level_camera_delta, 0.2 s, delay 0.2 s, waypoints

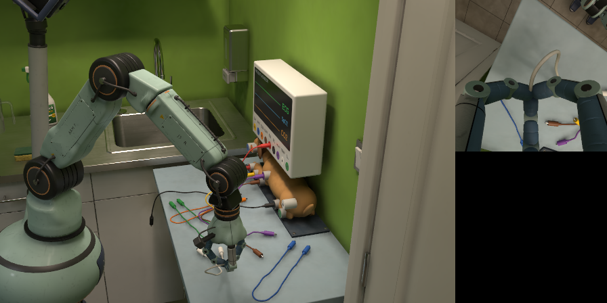R -7 785 1000, -1 100 -1, -27 0 96, 0, tips 0 -6 131, 8 5 132, -7 4 132. Camera 887, 0 43 90, 100 1 0

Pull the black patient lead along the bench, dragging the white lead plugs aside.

R500552470499504500500t500505496i491495494m508496494
